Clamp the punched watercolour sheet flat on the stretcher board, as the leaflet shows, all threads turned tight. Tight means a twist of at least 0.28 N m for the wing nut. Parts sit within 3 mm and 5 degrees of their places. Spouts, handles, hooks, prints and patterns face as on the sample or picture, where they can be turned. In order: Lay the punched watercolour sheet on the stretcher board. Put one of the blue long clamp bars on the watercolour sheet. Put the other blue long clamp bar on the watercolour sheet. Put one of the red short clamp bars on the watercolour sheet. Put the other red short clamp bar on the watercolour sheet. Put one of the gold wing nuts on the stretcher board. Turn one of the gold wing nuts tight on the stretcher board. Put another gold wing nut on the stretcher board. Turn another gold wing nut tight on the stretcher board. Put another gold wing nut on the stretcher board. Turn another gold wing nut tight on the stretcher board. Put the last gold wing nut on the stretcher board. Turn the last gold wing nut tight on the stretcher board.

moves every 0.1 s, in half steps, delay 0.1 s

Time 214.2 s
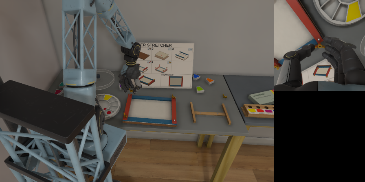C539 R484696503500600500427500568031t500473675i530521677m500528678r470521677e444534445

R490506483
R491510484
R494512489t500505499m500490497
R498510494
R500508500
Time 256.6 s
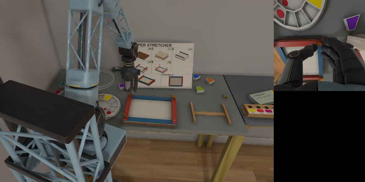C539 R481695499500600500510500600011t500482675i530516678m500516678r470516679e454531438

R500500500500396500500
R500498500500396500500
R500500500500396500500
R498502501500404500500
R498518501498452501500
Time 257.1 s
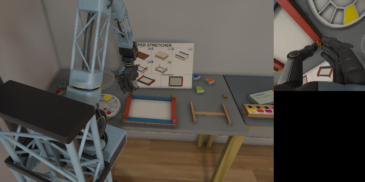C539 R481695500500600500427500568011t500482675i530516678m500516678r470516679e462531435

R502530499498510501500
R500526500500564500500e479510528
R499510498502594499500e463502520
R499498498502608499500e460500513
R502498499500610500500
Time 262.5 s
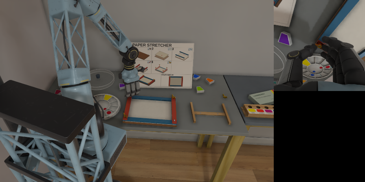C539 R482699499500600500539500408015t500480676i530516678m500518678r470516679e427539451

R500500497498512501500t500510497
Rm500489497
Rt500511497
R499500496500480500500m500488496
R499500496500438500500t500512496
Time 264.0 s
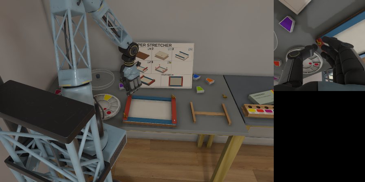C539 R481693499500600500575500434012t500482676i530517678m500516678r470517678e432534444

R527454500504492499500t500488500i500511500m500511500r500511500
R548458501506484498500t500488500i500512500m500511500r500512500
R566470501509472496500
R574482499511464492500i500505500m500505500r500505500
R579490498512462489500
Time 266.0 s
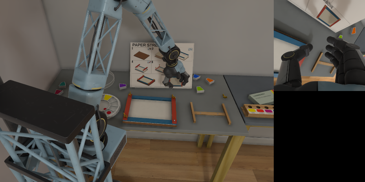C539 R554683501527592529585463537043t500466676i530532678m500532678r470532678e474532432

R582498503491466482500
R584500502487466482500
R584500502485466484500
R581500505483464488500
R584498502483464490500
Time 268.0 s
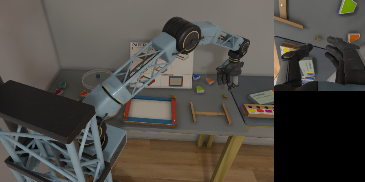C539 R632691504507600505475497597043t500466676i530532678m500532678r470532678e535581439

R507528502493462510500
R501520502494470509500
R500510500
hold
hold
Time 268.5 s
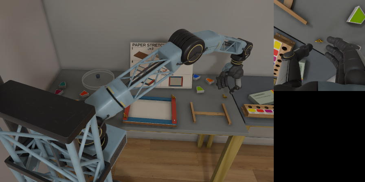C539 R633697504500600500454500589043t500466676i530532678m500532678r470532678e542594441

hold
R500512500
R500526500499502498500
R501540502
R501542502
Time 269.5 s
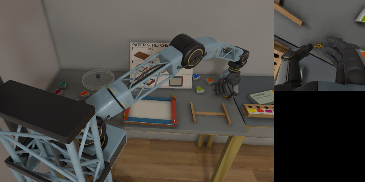C539 R634710504500600500455500589043t500466676i530532678m500532678r470532678e543600443

R500508500
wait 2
Rt500502500i500499500m500498500r500499500
Rt500505500i500495500m500495500r500495500
hold
Rt500505500m500495500r500495500
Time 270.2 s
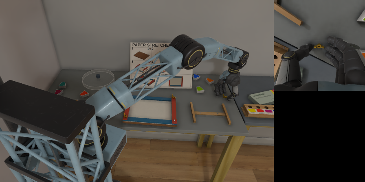C539 R634711504500600500455500589041t500467676i530531678m500531678r470531678e544601443

Rt500505500i500496500m500495500r500495500
Rt500502499i500499500m500499500r500499500
Rt500504499i500499500m500498500r500499500
Rt500507498i500498499m500497499r500499499
Rt500507498m500496499r500498499
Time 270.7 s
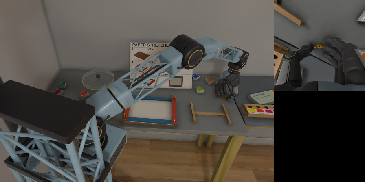C539 R634711504500600500455500589033t500471676i530526678m500527678r470526678e544601443

Rt500508498i500497499m500495499r500497499
Rm500494499
hold
hold
R498488501i500499500r500499500
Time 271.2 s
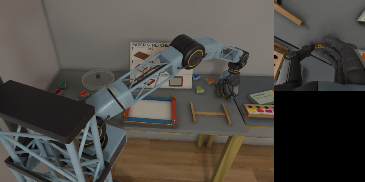C539 R634711504500600500455500589031t500473675i530523677m500528678r470523677e544601443

R497470500
R497446500502500496500i500499500m500492498
R496430498504502492500
R487428490508502487500
R477436482511500484500e466394448
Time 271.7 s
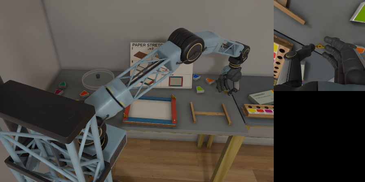C539 R633700504504600502455500589032t500474675i530522677m500528679r470522677e541593441

R469442478513498480500e468392431
R461452474513500480500e460396433
R447464470514500479500
R439472466514500479500
R434480455512500479500
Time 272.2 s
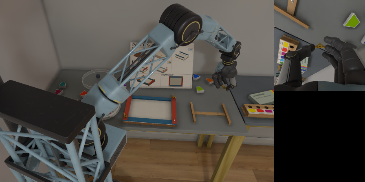C539 R624687498522597514455498589032t500474675i530522677m500528679r470522677e531566427

R426490451512500479500
R416496448511500482500i500499500m500491497r500499500
R410498440509500486500
R406500438506500491500
R403502437
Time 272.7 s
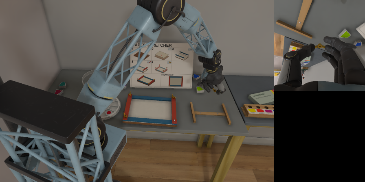C539 R604685485537590523454496589031t500474675i530522677m500528678r470521677e511545419

R403500440498500504500
R406502438495500506500
R407500439494500509500
R406500441493500510500
R407500440493500510500
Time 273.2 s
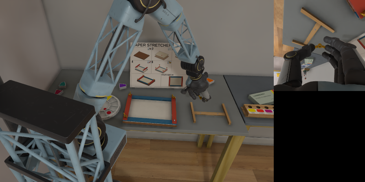C539 R577685468535591521455497589031t500474675i530521677m500528678r470521677e493532409

R404502439493500510500
R406504441491500514500
R408510441487500520500
R418522447484500525500e485492486
R432536456483500528500e509504506
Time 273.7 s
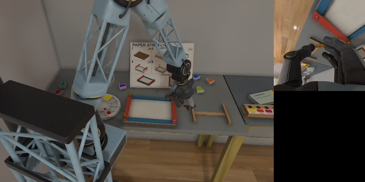C539 R553687452523596513455499589031t500474675i530521677m500528678r470521677e482526402

R453544470483500528500e533514518
R476544485481500532500e558526524
R495534496483500530500
R501518502489500518500
R501506502496500508500
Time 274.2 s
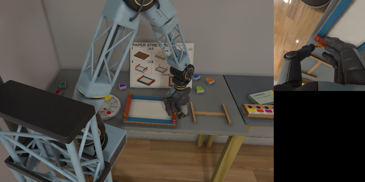C539 R546696448501600500455501589031t500474675i530521677m500528678r470521677e493531407

hold
hold
hold
R497500492
R492502486
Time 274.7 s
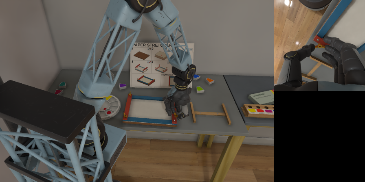C539 R546696448500600500455500589031t500474675i530521677m500528678r470521677e493531407

R490506483
R489510486e495498506
R494512489
R498510497
R502508499
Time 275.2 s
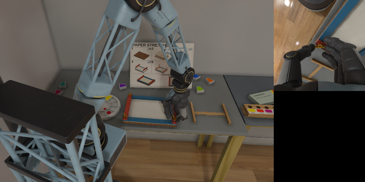C539 R544698445500600500455500589031t500474675i530521677m500528678r470521677e493531407

R501506502
R501504502
hold
Rt500505499m500490497
Rt500504499
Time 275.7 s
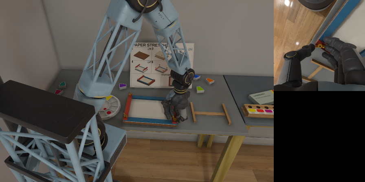C539 R544699445500600500455500589031t500474675i530521677m500528678r470521677e494532408

R500500500499506498500t500505499
R502500499499544498500m500490498
R500500497500584500500
R499500496500608500500t500504499m500491498
R498500497500612500500t500505499
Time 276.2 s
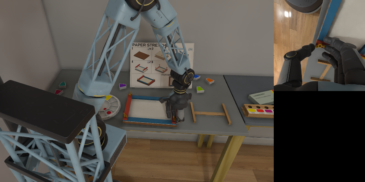C539 R545699444500600500492501600029t500474676i530521677m500526678r470521677e492532410

R494500499500610500500t500506498m500497500
R494500499500608500500t500507498i500499500r500499500
R496500498500608500500t500498501i500502501m500504502r500502501
R496500501500606500500m500503501
R496500501499606498500
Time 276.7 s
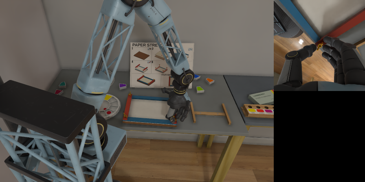C539 R544699444500600499578501563021t500478675i530522677m500522678r470522677e487532418

R497500500499606498500
R496500501500606500500t500499500
R497500502500606500500
R497500502500606500500
R498500504499606498500
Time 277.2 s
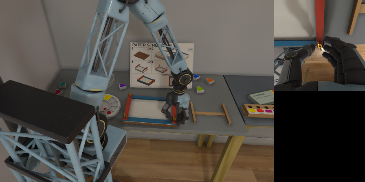C539 R543699444500600499596500474026t500474676i530523678m500523678r470523678e482533427

R500500503499604498500
R500502503500572500500
R498500501500532500500
R499500498
hold
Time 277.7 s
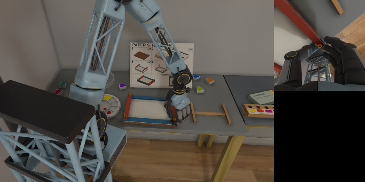C539 R543699444500600499564499423027t500474676i530523678m500524678r470523678e477534434

Rt500499500i500502500m500501500r500502500
R500498500t500495500i500505500m500504500r500505500
R500496500t500492500i500508500m500509500r500508500
R500494500m500509500
R499492498m500505500
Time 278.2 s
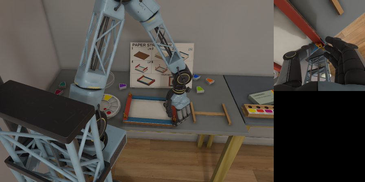C539 R543699444500600499564499423039t500468676i530529678m500531678r470529678e477534434

R500484500m500501500r500502500
R500474500m500499500
R502476499502500499500
R503486498
R504494499
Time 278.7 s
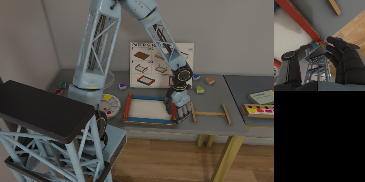C539 R543694444501600500564499423042t500466676i530531678m500532678r470531678e474532431

R503498500501500502500
hold
hold
R500500500500458500500t500501500m500499500r500499500
R502500499499416498500t500505500i500496500m500495500r500496500
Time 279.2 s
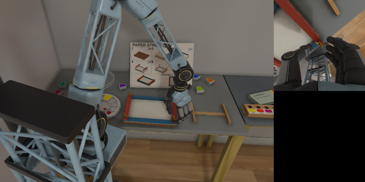C539 R543694444500600500571500430042t500466676i530531678m500532678r470531678e475532430

R503498498499396498500t500508500i500493500m500492500r500492500
R502500499500394500500t500511500i500490500m500489500r500490500
R500500500500394500500t500512500i500489500m500489500r500489500
R502500499500394500500t500503499i500499500m500498500r500499500
R500498500500396500500t500501500i500501500m500499500r500500501
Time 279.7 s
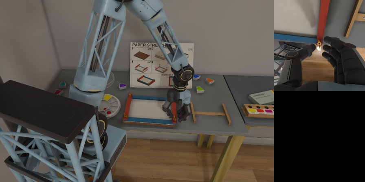C539 R544694444500600500600500506020t500478676i530521678m500520678r470520678e479530423

R501500502500396500500t500502500i500499500m500498500r500498500
R501500502500394500500t500504500i500496500m500495500r500495500
R500500500500394500500
R500498500500396500500t500503500i500496500r500497500
R500500500500396500500t500507498i500497499m500496499r500496499
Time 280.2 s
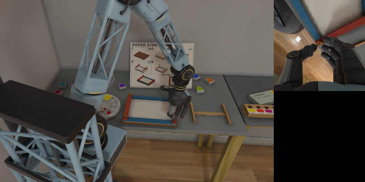C539 R544694444500600500554500584013t500481676i530519678m500517678r470517678e483529415

R500500503500394500500t500500501i500500501m500499500r500499500
R498500501500394500500i500499500
R500498500500396500500t500498501
R500500500500402500500i500498500
R500500500500412500500
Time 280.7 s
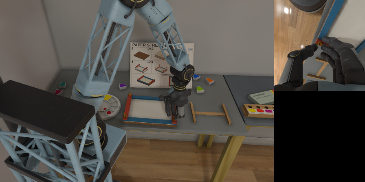C539 R543694445500600500465500594010t500482676i530517678m500515678r470516678e487529408

R498500501500420500500e510502487
R498500501500424500500e505500494
R498500501500424500500e502500499
R500500500500424500500e502502499
R500510500500432500500
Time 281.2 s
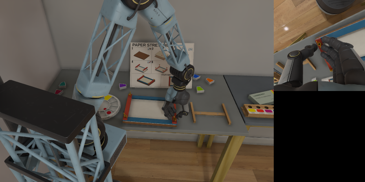C539 R543694445500600500409500542010t500482676i530516678m500515678r470516678e489529405

R500526500500446500500e518512511
R500528500500492500500
R498514501500552500500
R500502500500594500500
R502498499500608500500
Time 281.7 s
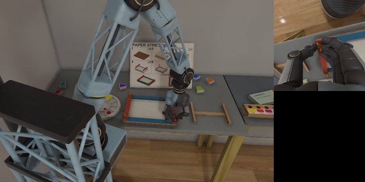C539 R543698445500600500410500544010t500482676i530516678m500515678r470516678e491531408

R502500499500610500500
R500500500500610500500
R500500500500608500500
R500500500500608500500
R500500500500608500500e480502537
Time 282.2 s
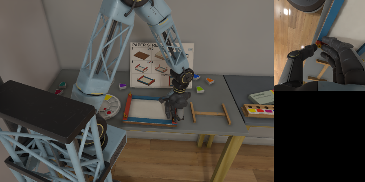C539 R544698445500600500485500599011t500482676i530516678m500516678r470516678e487531416

R502500499501608502500
R502500499501608502500
R500500497500608500500
R499500498498608501500
R499500498498608501500e475510544
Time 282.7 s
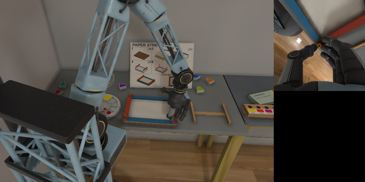C539 R544698444500600500573500569012t500481676i530516678m500516678r470516678e482532424

R499500498500610500500m500499499
R500500500500608500500
R499502498500608500500
R499502498500608500500
R497500500500608500500
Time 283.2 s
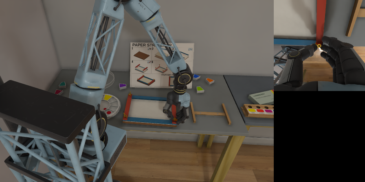C539 R544698444500600500598500479012t500481676i530516678m500516678r470516678e477534434

R497500500498608501500e471520552
R498500501500608503500
R498500501500608500500
R500500500500608500500e470526557
R500502500500586500500
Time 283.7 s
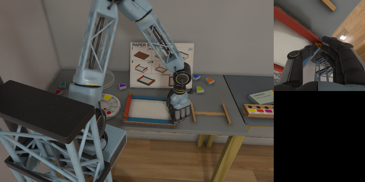C539 R543698444500600500530500405012t500481676i530516678m500517678r470516678e468540449

R501500502500544500500
R500500500500512500500m500498500
hold
R500500500t500501499
R500490497500492500500
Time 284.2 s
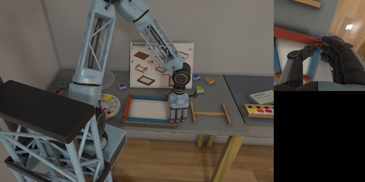C539 R543698444500600500510500401012t500481676i530516678m500517678r470516678e467542452

R499476498500476500500t500501499
R500470500500450500500t500502499
R500482500500420500500t500501500m500501500
R502496499500402500500t500500501m500501500
R502500499500396500500
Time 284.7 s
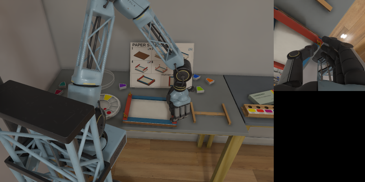C539 R543694444500600500551500414010t500482675i530516678m500515678r470516678e467537445

R502498499499396498500
R501500502502394499500
R501500502502394499500
R502498499500396500500
R500498500499396498500
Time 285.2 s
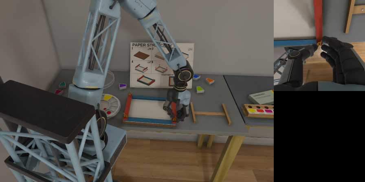C539 R544694444500600500599500489011t500482676i530516678m500516678r470516678e473532433

R500500500500396500500
R500500500500396500500
R500500500500394500500
R501500502500394500500e514496472
R500498500500396500500
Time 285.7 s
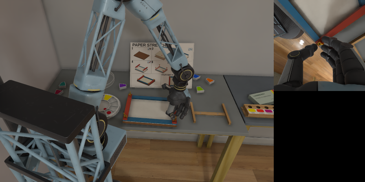C539 R544694444500600500568500574011t500482676i530516678m500516678r470516678e478530424

R501500502500396500500
R500500500500396500500
R500500500500396500500
R498498501500396500500
R498508501500426500500
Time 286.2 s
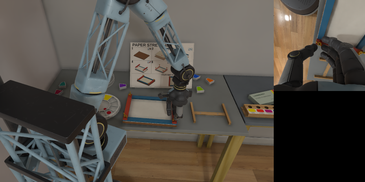C539 R544694445500600500482500598011t500482676i530516678m500516678r470516678e482530417

R500526500500480500500
R500530500500538500500
R500518500500578500500
R500504500500600500500
R502500499500606500500e482504536
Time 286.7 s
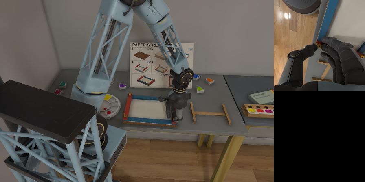C539 R544698445500600500495500600011t500482676i530516678m500516678r470516678e486531418

R502500499500606500500t500500499
R499500498500604500500
R499500498500604500500
R499500498500606500500m500499500e478508537
R500500500500606500500
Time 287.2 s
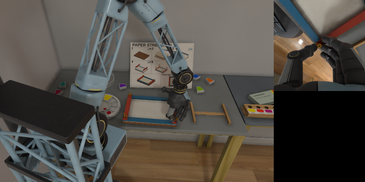C539 R544698444500600500577500563012t500482676i530516678m500517678r470516678e481532427

R500500500500604500500
R499500498500604500500e477512542
R499500498500606500500t500501500
R499500498500606500500
R499502498500604500500
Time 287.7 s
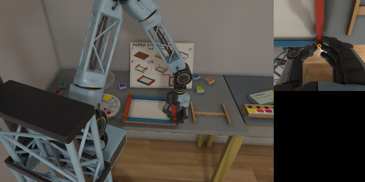C539 R544698444500600500597500475012t500481676i530516678m500517678r470516678e475535437

R499500498501604502500m500499499
R500500500500604503500e472524553
R500500500498606501500
R498502501498604501500t500501500m500499500
R498492501500574500500
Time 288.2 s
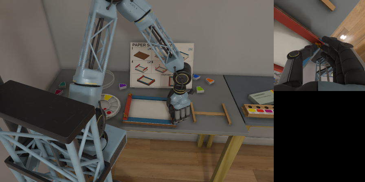C539 R543698444500600500529500404012t500482676i530516678m500516678r470516678e467542452

R500476500500518500500
R499470498499462498500m500498500
R499482498500422500500m500499500
R502496499500402500500e522476453
R504500499500394500500m500501500
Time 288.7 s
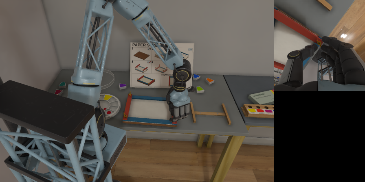C539 R543694444500600500550500413010t500482676i530516678m500515678r470516678e465538447

R500500500500394500500
R501498502502394499500
R501500502502396499500
R500498500502396499500
R500500500500396500500
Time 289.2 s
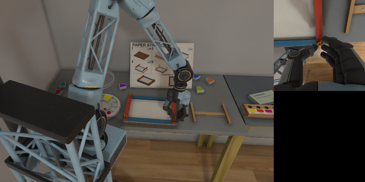C539 R543694444500600500600500498011t500482676i530516678m500516678r470516678e473533433

R502500499499394498500
R501500502500394500500
R500498500500396500500
R502498499500396500500
R500500500500396500500
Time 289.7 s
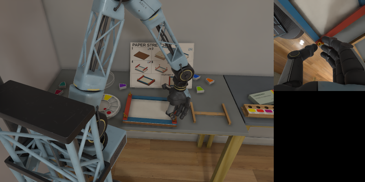C539 R544694444500600500561500579011t500482676i530516678m500516678r470516678e478530424

R500500503500396500500e515496474
R500500503500396500500
R498500501500394500500
R500500500500394500500
R500508500500426500500
